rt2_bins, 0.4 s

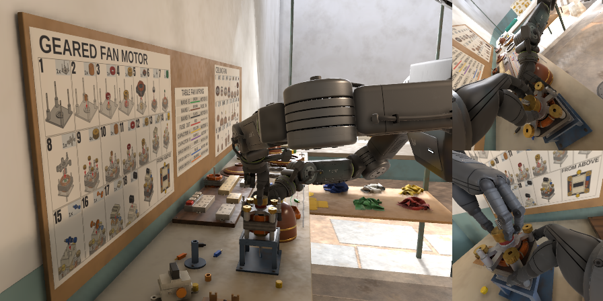R 476 -61 112, 0 83 -55, 100 0 1, 78, tips 16 -5 105, 21 88 105, 7 82 105, -9 36 47, -19 35 43. L 476 -33 169, 0 0 -100, 1 100 0, 27, tips 12 -19 104, 22 -58 105, 5 -60 105, -8 -34 49, -18 -34 44. Camera 385 840 453, 20 -96 -18, -98 -20 0

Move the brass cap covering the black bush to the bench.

0 128 128 128 128 128 128 56 128 128 128 128 128 128 128 128 128 128 128 128 128 128 128 128 128 133 128 128 128 217 128 128 128 128 128 128 128 128 128 128 128 128 128 128 128
